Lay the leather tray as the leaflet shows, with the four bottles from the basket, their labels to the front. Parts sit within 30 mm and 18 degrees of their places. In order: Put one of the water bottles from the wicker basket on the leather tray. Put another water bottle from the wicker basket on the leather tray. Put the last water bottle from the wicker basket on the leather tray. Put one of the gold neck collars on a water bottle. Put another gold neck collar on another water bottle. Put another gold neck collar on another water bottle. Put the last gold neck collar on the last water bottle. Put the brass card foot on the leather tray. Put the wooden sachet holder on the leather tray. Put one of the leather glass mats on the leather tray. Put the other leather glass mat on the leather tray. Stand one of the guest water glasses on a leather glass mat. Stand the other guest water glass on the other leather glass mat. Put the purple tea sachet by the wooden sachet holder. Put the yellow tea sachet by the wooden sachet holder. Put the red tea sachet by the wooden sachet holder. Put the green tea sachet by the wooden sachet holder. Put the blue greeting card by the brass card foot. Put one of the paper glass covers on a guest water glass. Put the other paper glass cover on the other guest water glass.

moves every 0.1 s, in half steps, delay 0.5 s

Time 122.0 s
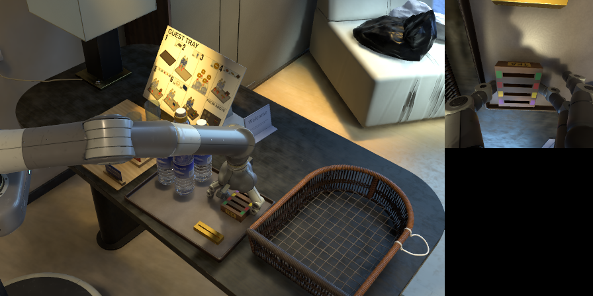C541 R514785509508599511422499562078t500446676i530594676m500547678r470594677e438672449

R501398494t500493500r500520488e480448490
R505386494t500496500i500515490r500516489e477448493
R508386494t500501500i500511492r500506495e478452501
R504398499t500501500i500510493r500506495e479456506
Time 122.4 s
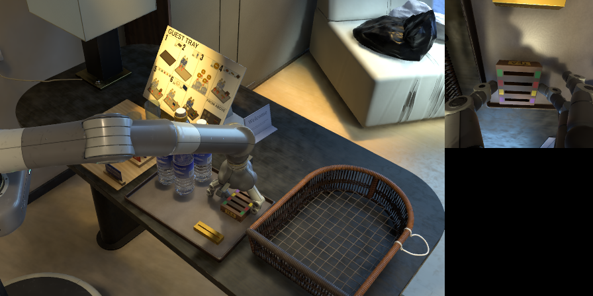C541 R514783509508599511422499562081t500445676i530594676m500549678r470594677e437671449

R498416504t500501500i500507495e483464508
R496438508
R495458506r500505496
R498480504i500501499r500505496
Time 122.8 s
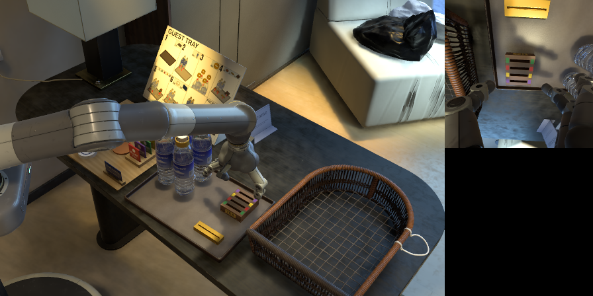C541 R515759507509599511422500562098t500438676i530616664m500559678r470615665e431657447

R500494500r500505496
R500500500r500505495
hold
Rr500504496
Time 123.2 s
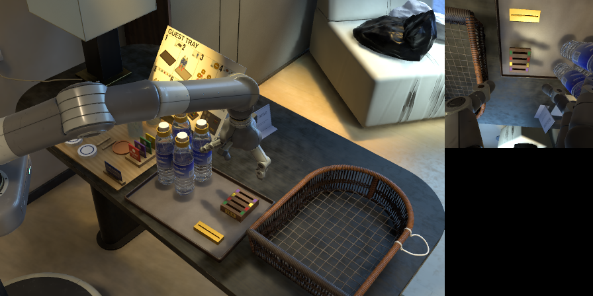C541 R515743508508599511422500562097t500439676i530624658m500559678r470617664e428651448

Rt500495501m500505501
Rt500487503m500515502
Rt500479502m500525501
Rt500475499m500525499r500505496
Rt500483498m500516498
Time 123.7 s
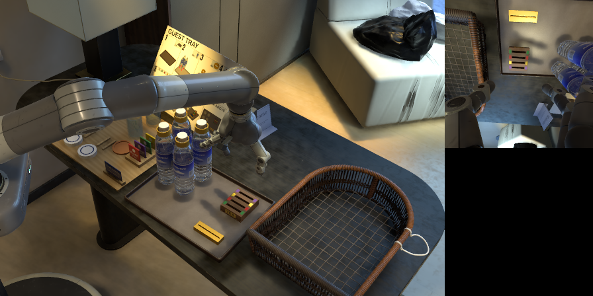C541 R514740509508599511422499562097t500439676i530623659m500559678r470620661e428650449

Rr500503497
Rt500494498
Rt500496499m500501500
R500496500t500502499m500496500
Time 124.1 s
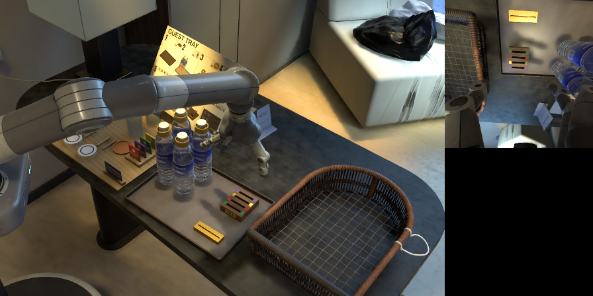C541 R514740509508599511422499562141t500419678i530623659m500584679r470622659e428650449

R500478500t500512500m500488500
R496458505500506500500
R483444523498524501500t500510499m500490499
R469440544498544501500t500507499m500489499
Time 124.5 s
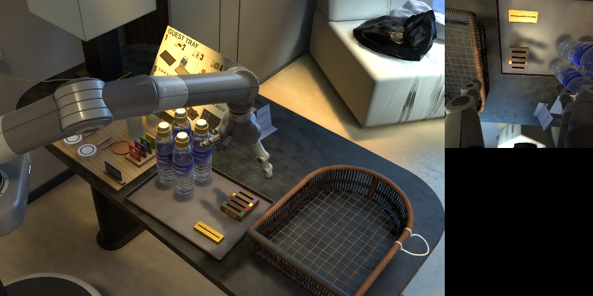C541 R514740509508599511422499562153t500408676i530623659m500590678r470625657e428650449

R459448562500560503500t500507500m500489500
R450464569499570506500t500506500m500488500e478466547
R448480573499576506500t500507500m500487500e483474551
R447490576499578506500t500507500m500488500e484480555
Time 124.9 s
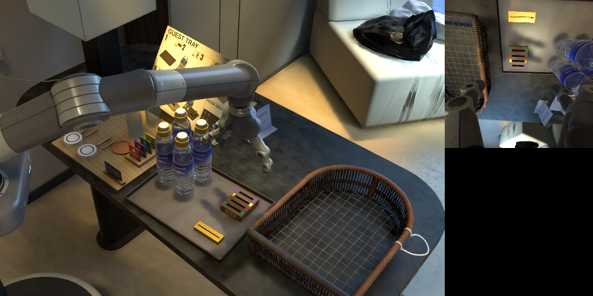C541 R513732511509599510427499569134t500420676i530623659m500577678r470625657e425646451

R446496577501578504500t500508500m500488500e486484557
R446500577501578504500t500508500m500488500e487488555
R447502576502578503500t500509500m500488495e487492555
R447502576502578503500t500510500m500488490e489496554
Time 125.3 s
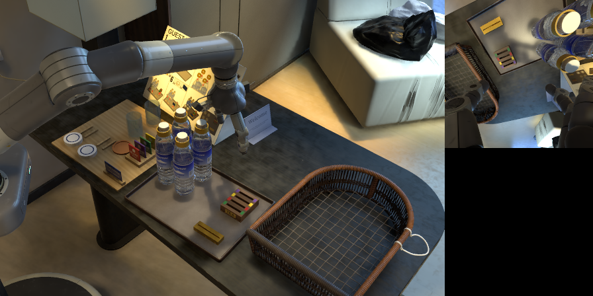C541 R503724525510599505471498596111t500428676i530623658m500562678r470625657e420637461

R447502576502578503500t500510499m500486483
R447502576504578502500t500510500m500489487
R446506574506578501500t500509500m500490493
R446508574506578501500t500511493m500490498
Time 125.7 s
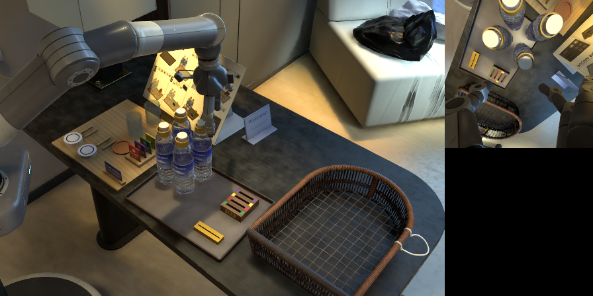C541 R491724542508600500531498595088t500436676i530623658m500547677r470625657e417635474

R447516576506578501500t500512488m500487499
R447528576506578501500t500511485m500488500
R448544570506574501500t500512487m500495500e495518546
R453558564504568499500t500510492m500496500e501524544
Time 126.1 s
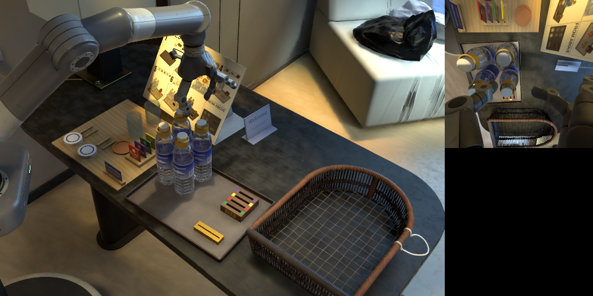C541 R479725559506600498580496560062t500447676i530623658m500532661r470625657e414634486

R463578554503556498500t500508497
R470590543503544498500t500506500
R479600529503530500500t500505501
R488604514503518500500t500508500
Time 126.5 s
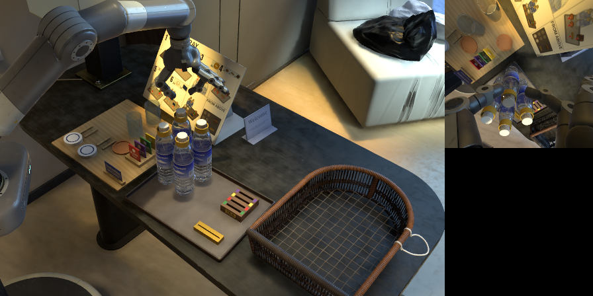C541 R469729574505600498599496512035t500461663i530623658m500519660r470625657e412635495

R495604506
R500598500502502499500t500506500e524544512
R500584500t500505500e523542510
R500570500t500500499
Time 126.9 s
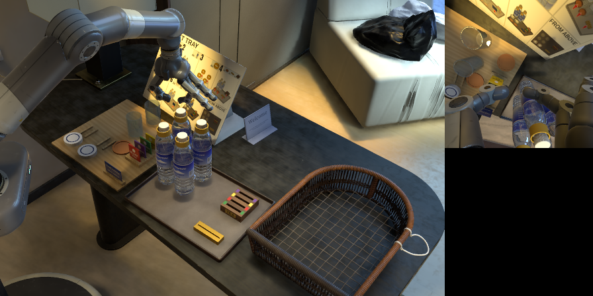C541 R461750586505600498595495471023t500471658i530623658m500517660r470625657e413644507

R499554498t500501498i500500499m500496498r500497502
R499538498t500502500i500502498m500500499r500500501
R502518499t500502500i500501499m500498499r500499501
Rt500502501i500503497m500502501r500502499
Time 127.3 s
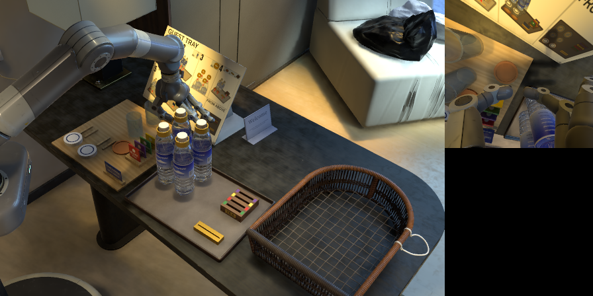C541 R460772586504600498594495467016t500478658i530623658m500517660r470625657e418654511

Ri500505496
hold
R500504500i500504496
R499520498i500501499
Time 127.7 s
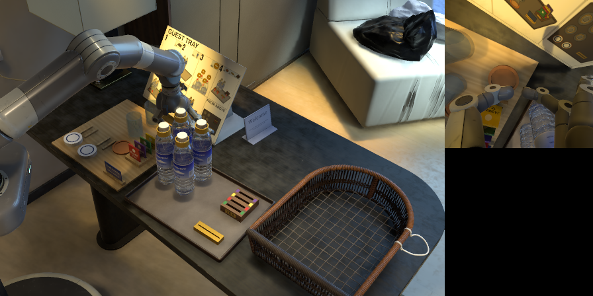C541 R460780586505600498594495467013t500479657i530621660m500515659r470623658e419658512

R499538498
R500542500
R500534500
R500518500
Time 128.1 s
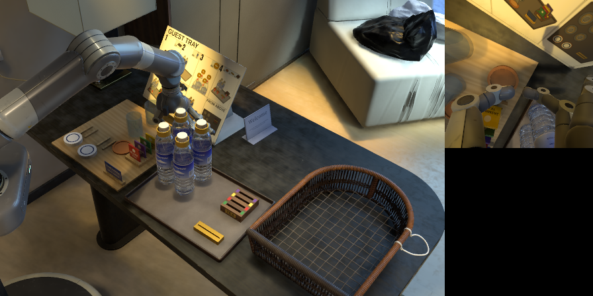C541 R460781586505600499594495467013t500481658i530625657m500517660r470625657e420659513

hold
hold
hold
Rt500505500m500495500
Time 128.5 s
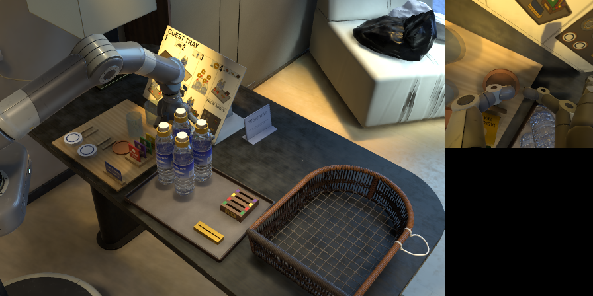C541 R460789586505600498594495467013t500481658i530625657m500517660r470625657e421664514

hold
Rm500495500
Rt500504500m500495500
Rm500499500
Rt500504500m500501500
Rt500499500m500499500
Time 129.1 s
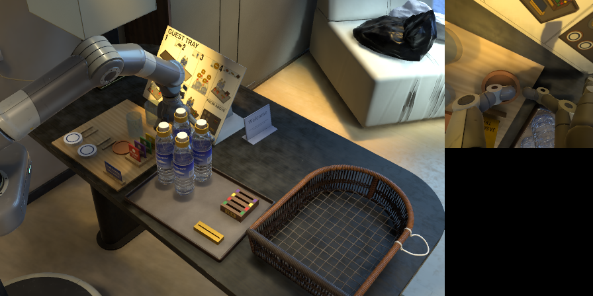C541 R460789586505600499594495467007t500484658i530625657m500514660r470625657e421664515

Rt500500499i500498502m500496498r500498501
Rt500501499i500493506m500494498r500494505
Rr500493506
Ri500493506r500492506
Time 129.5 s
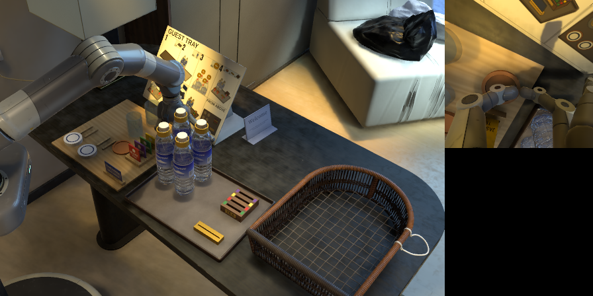C541 R460789586505600499594495467001t500487658i530625657m500511660r470625657e421664515

Ri500492506r500492506
R499498498i500493505r500492506
R499496498i500496503r500492505
R502488499t500502498i500496503r500493505
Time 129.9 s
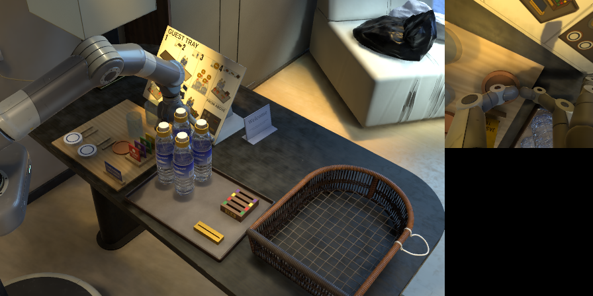C541 R460789586505600499594495467000t500487658i530620661m500510660r470620661e421664515

R503480500
R500470500i500498501r500495503
R500462500t500503498r500498501
R500458500
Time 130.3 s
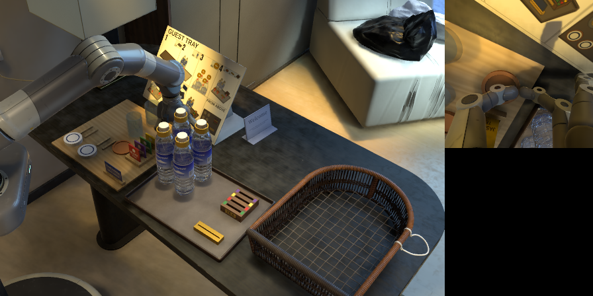C541 R460789586505600499594495467000t500486658i530612667m500510660r470611668e421663514

R500464500i500497501m500497498r500499500e496482488
R499476498e500492493
R500490500i500495503r500498501e499496498
hold
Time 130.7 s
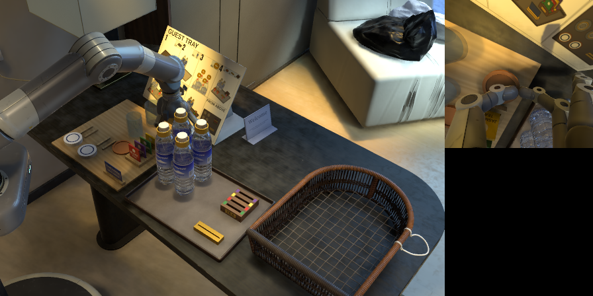C541 R460784586505600499594495467000t500486658i530609669m500509660r470605672e420661514

hold
hold
R499476498
R500448500
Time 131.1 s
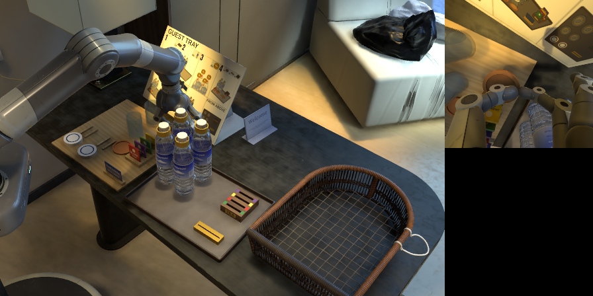C541 R460777586505600499594495467000t500486658i530606670m500509660r470603672e419657512

R500416500
R500398500
R500384500e477452480
R500378500e477454480
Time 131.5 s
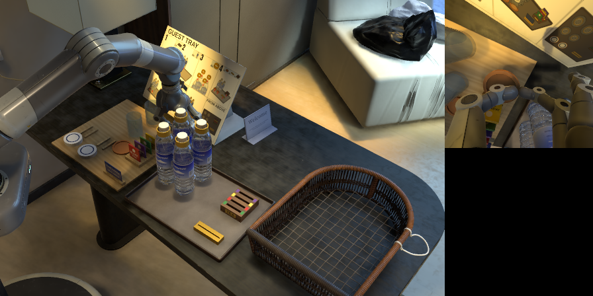C541 R460777586505600498594495467000t500486658i530604672m500509660r470602673e419657512

R500378497e474456482
R498378494498502501500e471458485
R488384481498506501500e466452476
R476394463498514501500e461442462
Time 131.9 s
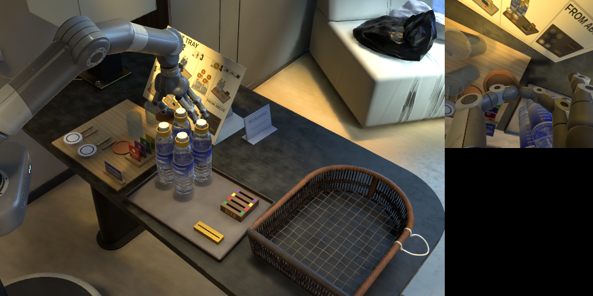C541 R460758586505600499594495467000t500486658i530604672m500509660r470602673e415648509

R462424434498524501500
R450460409498530501500
R445498399498534501500
R442526398498536501500
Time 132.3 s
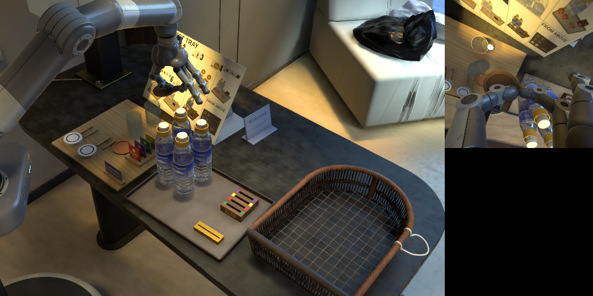C541 R460731585505600499594495466000t500486658i530604672m500509660r470602673e409637504

R445544399498536501500
R448550399498536501500
R454556401500540500500
R461562404500542500500
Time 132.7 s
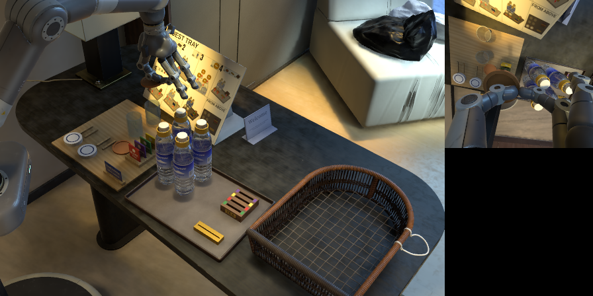C541 R449717567505600498584495446000t500486658i530604672m500509660r470602673e395619489

R475568406500548503500
R489576407498554501500
R511584419498558501500
R529590430500560500500e557524499
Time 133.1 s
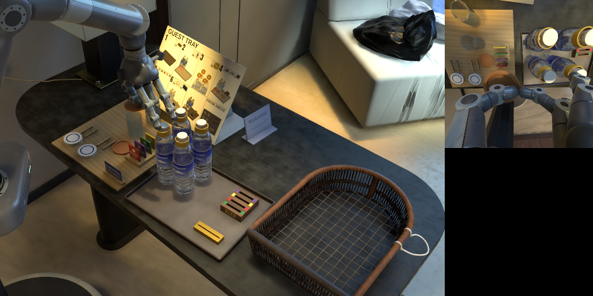C541 R437728545504600496565495424000t500486658i530604672m500509660r470602673e382610479

R539598442500556500500e572536505
R537604454500548500500e576544517
R527608469499534498500e576550527
R517610482499520498500e573556532
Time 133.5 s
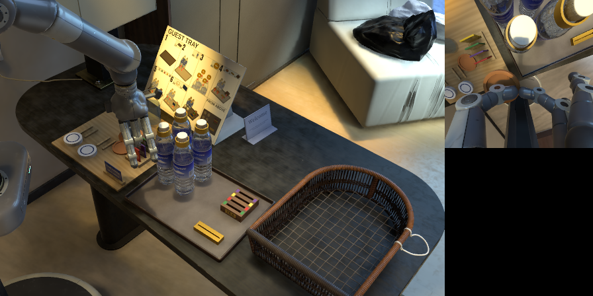C541 R434743527502600495535495407000t500486658i530604672m500509660r470602673e379609477

R507600492499510498500e561554536
R502582499
R501560502
R501542502
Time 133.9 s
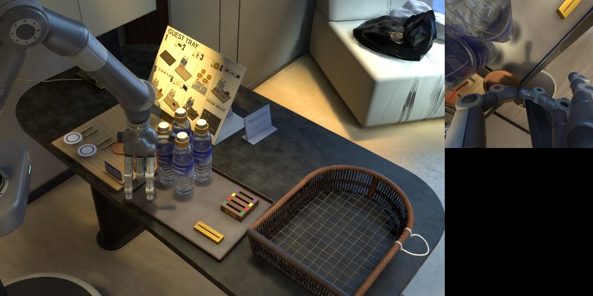C541 R442768514499600495494495400000t500486658i530604672m500509660r470602673e399620479

R500522500
hold
hold
R498500501i500499500m500498499
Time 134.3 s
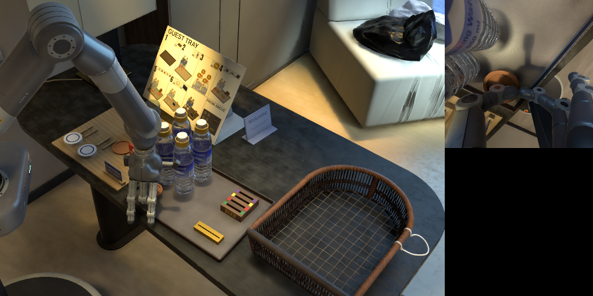C541 R443786513499600494489494401000t500486658i530604672m500509660r470602673e409628485

R498502501t500501500m500499500
R500500500t500499500i500501500m500501500
Rt500497500i500501500m500502500
R500498500t500496500m500504500
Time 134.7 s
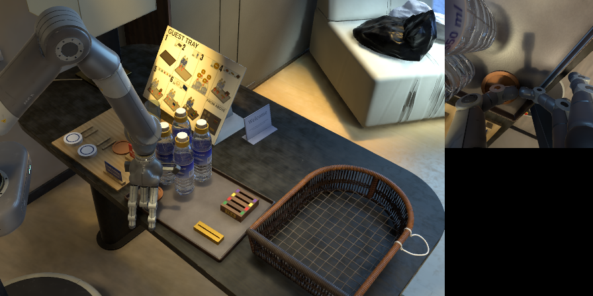C541 R443790513499600494489494401000t500486658i530604672m500510660r470602673e411632488

R500494500t500495500m500505500
R500474500i500510494m500506500r500511493
R497452500500498500500i500514490r500516490
R490426500500488500500i500513491r500516489
R478410501500476500500i500510492r500512491e441442457
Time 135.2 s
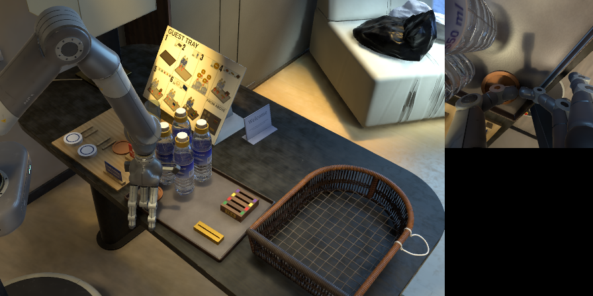C541 R443790513499600494489494401002t500486658i530604672m500510660r470602673e411632488

R452422504500450500500i500510492
R432446504501424502500i500505496
R421464505500414503500i500503497r500504497
R421474505498414501500i500502498
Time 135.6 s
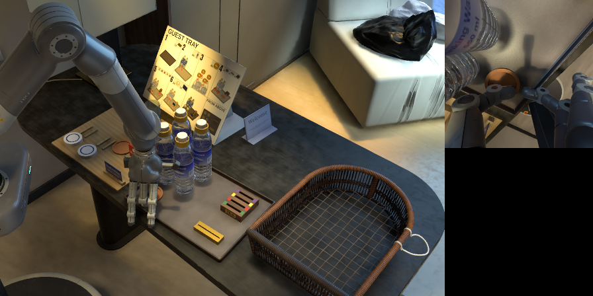C541 R442782513500600494491494401012t500481658i530614666m500517660r470615665e405625484

R422480504500414500500
R425482507501414502500i500504496
R430482514500414503500e463482481
R437482523498414501500e471488485
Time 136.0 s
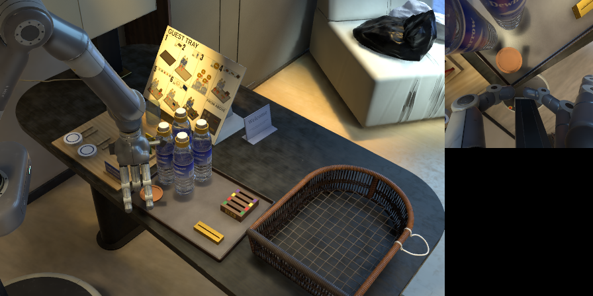C541 R433768514502600495527495404013t500481658i530623659m500517660r470622659e394616478

R447484533500416503500i500504496
R457484543500416503500
R469484552501414502500
R476484561501414502500
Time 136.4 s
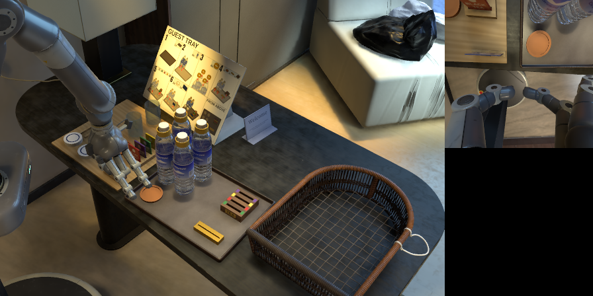C541 R414762516505600498585494448013t500481658i530622660m500517660r470623658e380609474

R486484574500414503500
R496484584500414503500
R508482595501414502500e573534512
R516482603502416499500e581544521
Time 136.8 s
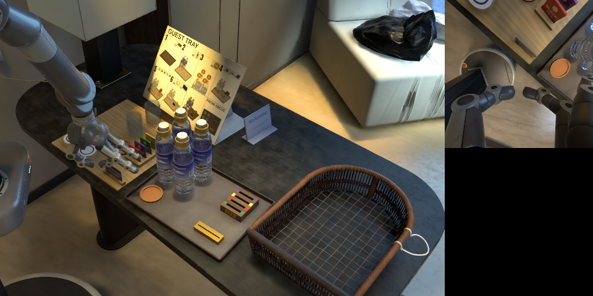C541 R403758524506600500599494512013t500481658i530622660m500517660r470623658e377608472

R523488609500416500500e584554534
R523496611500414500500e581562546
R523514611501416502500
R523534606503420500500
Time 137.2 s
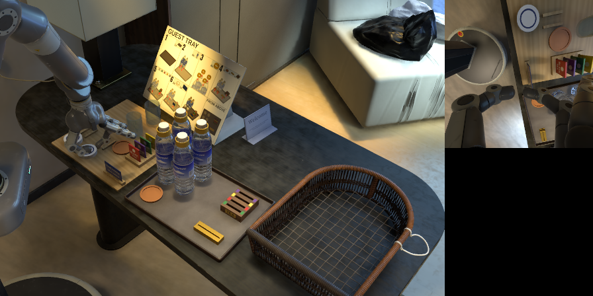C541 R401755538504600503576495565013t500481658i530622660m500517660r470623658e384611474

R520562588502432499500
R514584567502448499500
R509588541503468498500
R505580519503482498500
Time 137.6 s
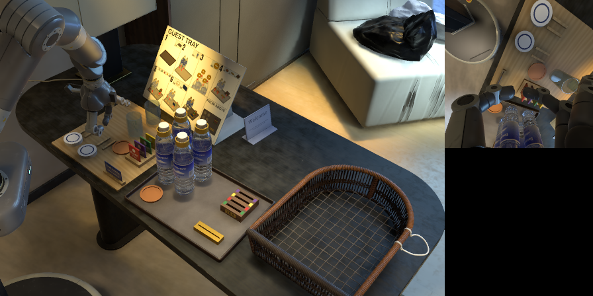C541 R405753565500600505512495599013t500481658i530622660m500517660r470623658e407627485

R500562507
R501544502e513526513
R500522500502500499500
R500506497
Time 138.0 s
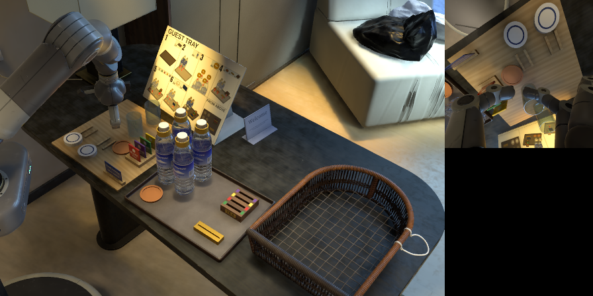C541 R409768583497600504466496594014t500481658i530622660m500517660r470623658e417645500

hold
hold
R502500499
hold
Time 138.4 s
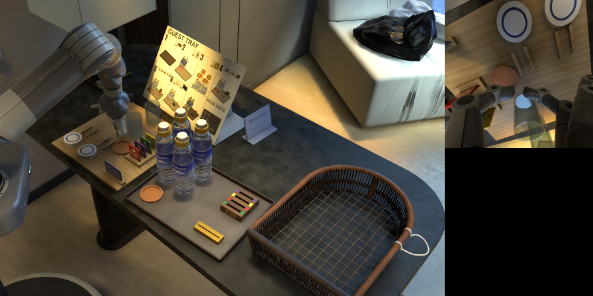C541 R410780585498600504461495592014t500481658i530622660m500517660r470623658e420651504

R500510500
R501530502
R502542503
R501540502
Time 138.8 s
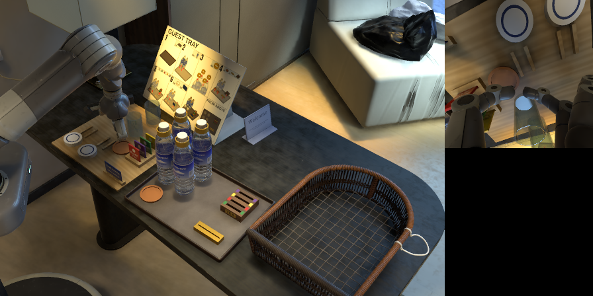C541 R410780585498600505461495592014t500481658i530622660m500517660r470623658e420651504

R500526500
hold
hold
Rt500504500i500503497m500496500
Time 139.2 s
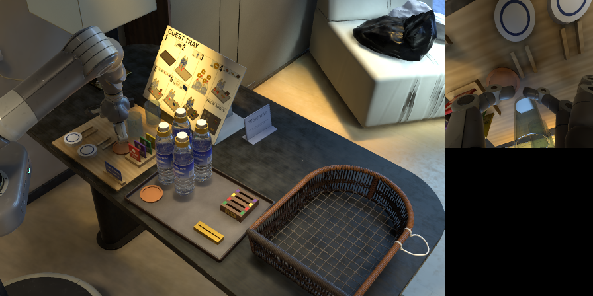C541 R410785585498600504461495592014t500481658i530622660m500517660r470623658e420653505

Rm500495500
Rt500504500m500495500
R500500500t500504500m500495500
Rm500495500
Rt500503500m500495500
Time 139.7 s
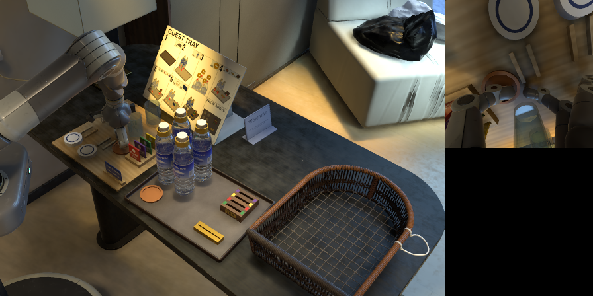C541 R410789585498600505461495592013t500481657i530622660m500517660r470623658e421656507

Rt500501500m500499500
Ri500503497m500497498r500500499
Rt500502498i500499501m500496497r500497503
R500498500i500496503r500494505
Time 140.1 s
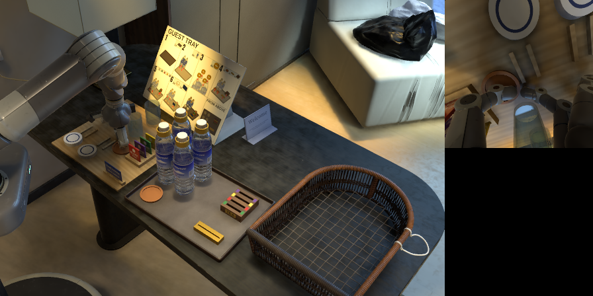C541 R410789585498600505461495592004t500485657i530621660m500512660r470623658e421656507

R500492500i500495504m500495498r500494504
R500484500t500503499i500495504r500495504
R500476500i500494504r500494504
R500466500t500503498i500496503m500496498r500493505
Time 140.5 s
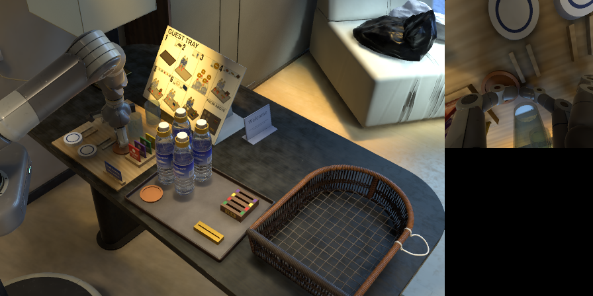C541 R410789585498600505461495592000t500486658i530620661m500510660r470622660e421656507

R500458500r500496503
R500460500i500497502r500495503
R499470498i500498501r500497501
R500484500
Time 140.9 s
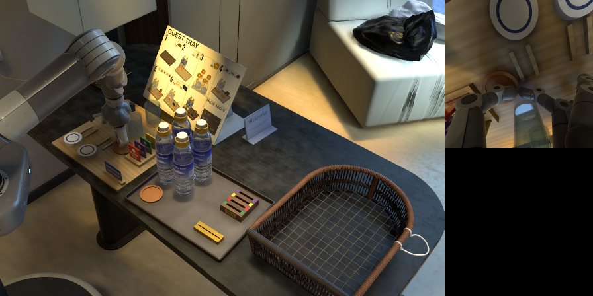C541 R410787585498600505461495592000t500486658i530615665m500509660r470615665e420654506

Ri500498501r500497501
R500500500i500496502r500496502
hold
R499496498t500504497i500496502
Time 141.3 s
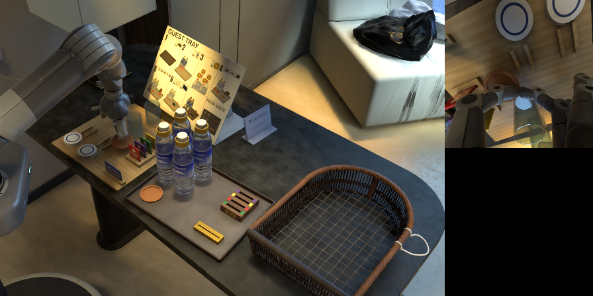C541 R410779585498600505461495592000t500486658i530610668m500509660r470608670e419649504

R500476500i500496502e500492487
R500450500
R500420497
R502398496500504500500
